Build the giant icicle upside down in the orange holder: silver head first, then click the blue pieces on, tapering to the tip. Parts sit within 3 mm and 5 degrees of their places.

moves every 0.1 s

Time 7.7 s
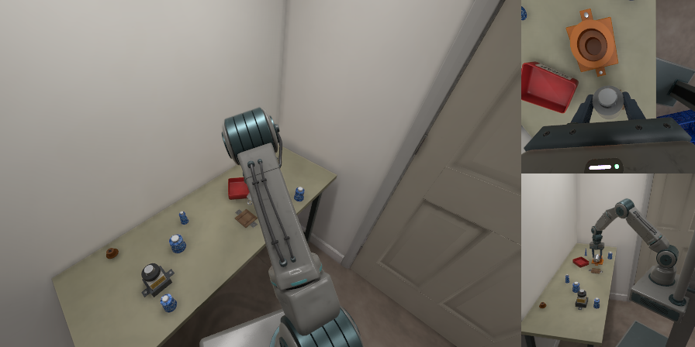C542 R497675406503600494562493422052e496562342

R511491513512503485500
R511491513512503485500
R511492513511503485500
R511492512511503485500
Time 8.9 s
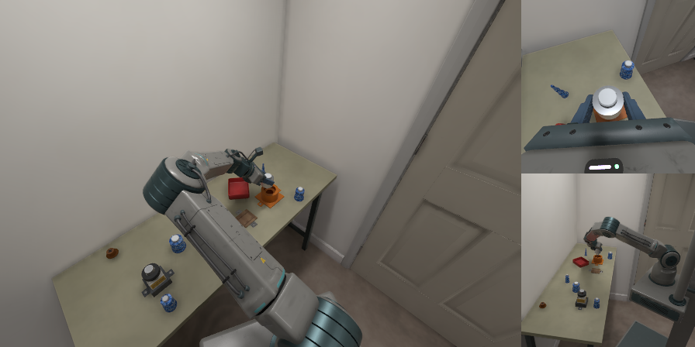C542 R511668422564569534548499412052e459582327

R506505509506501492500
R504509505
R503510502501500499500
R502508500
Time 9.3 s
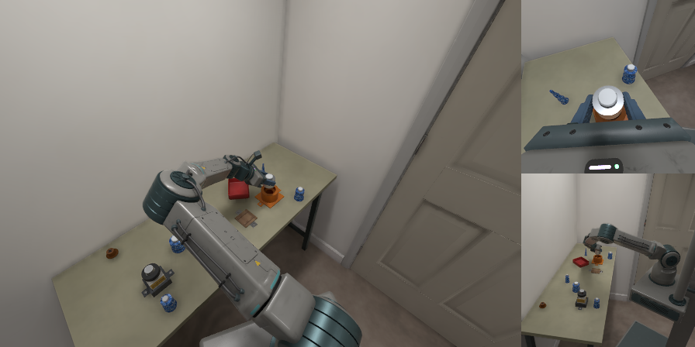C542 R513671424568564536547500412052e455590328

R500505500
hold
R500501500
hold
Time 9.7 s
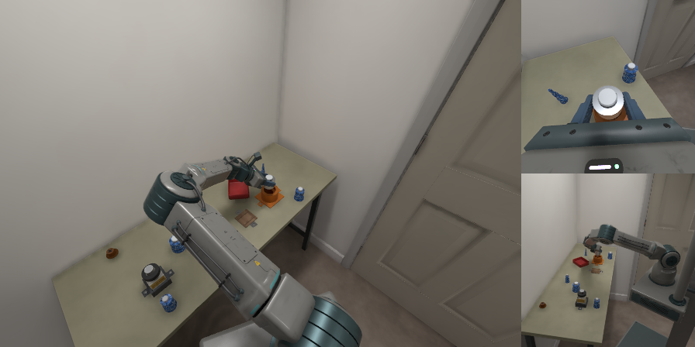C542 R513672424568564536547500412052e455592328

hold
hold
R502505500
R503511500
R503515500
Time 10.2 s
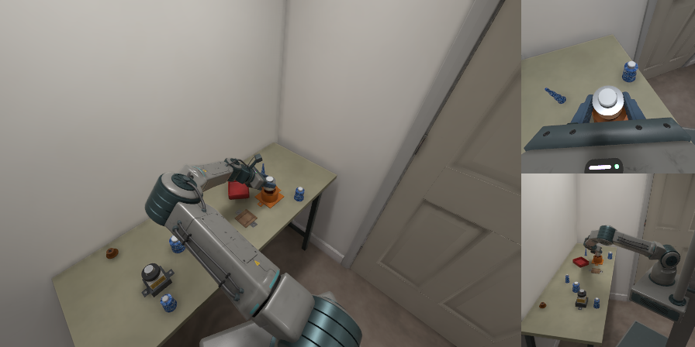C542 R514675424568564536547500412052e455593329

R502516500
R501516500
R500515500
R500512500
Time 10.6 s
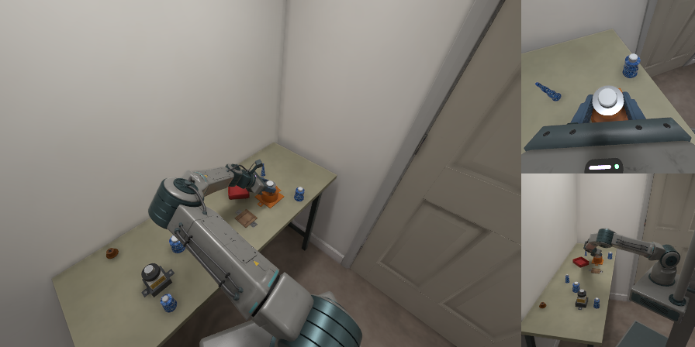C542 R514682424568564536547500412052e454598330

R500509500
hold
R500501500
hold
hold
R500500500
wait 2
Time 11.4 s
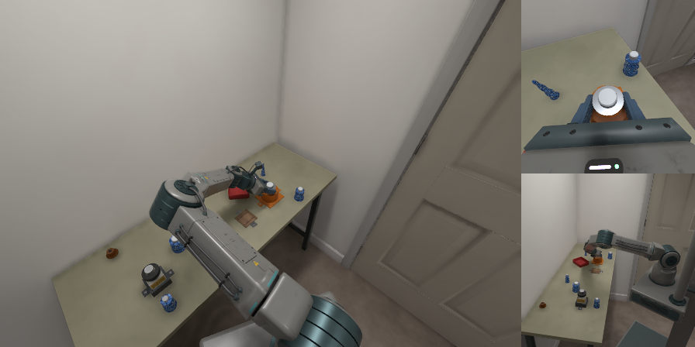C542 R514683424568564536547500412052e454600330

hold
R500500500500500500528
hold
hold
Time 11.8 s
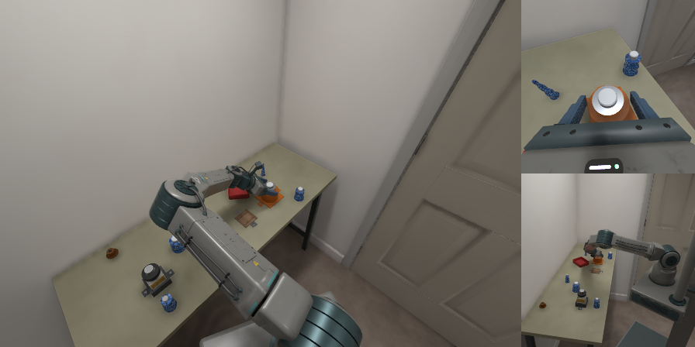C542 R514683424568564536547500412080e454600330

hold
R500496500
R498488498
R492481494500499501500
R481479486498498502500
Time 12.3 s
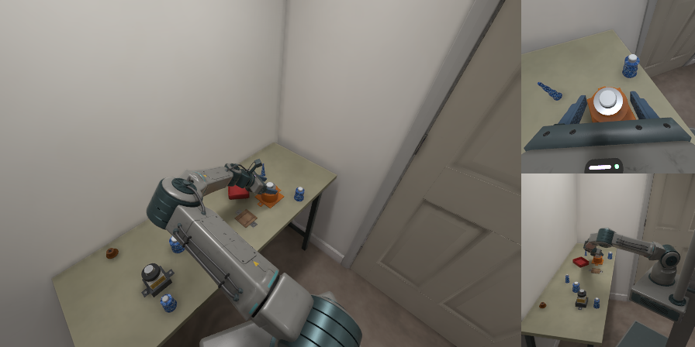C542 R513679423567565536548500412080e454596328

R470481478496495502500
R464486474493491504500
R461491473490488506500
R461495473489487506500
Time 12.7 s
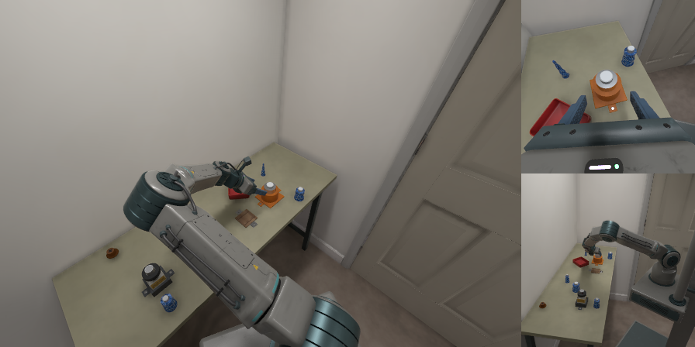C542 R498673413558572538558495419080e452582319

R461497473489487506500
R460498473488487507500
R460498472488486507500
R460499472488486507500
